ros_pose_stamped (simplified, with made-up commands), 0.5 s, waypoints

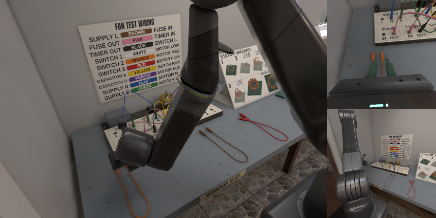R 506 359 890, 66 0 -75, 1 -100 0, 24. Base. Camera 30 431 1335, 78 -38 -49, -48 -88 -9
pose: {position: {x: 0.5064, y: 0.3594, z: 0.8903}, orientation: {x: -0.935, y: -0.002, z: -0.355, w: 0.001}}
gripper: {position: 0.0236}
base: {forward: 0.0000, left: 0.0000, turn_left: 0.000}

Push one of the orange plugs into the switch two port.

pose: {position: {x: 0.5427, y: 0.3587, z: 0.8376}, orientation: {x: -0.925, y: -0.005, z: -0.381, w: 0.003}}
base: {forward: -0.0001, left: 0.0001, turn_left: 0.000}
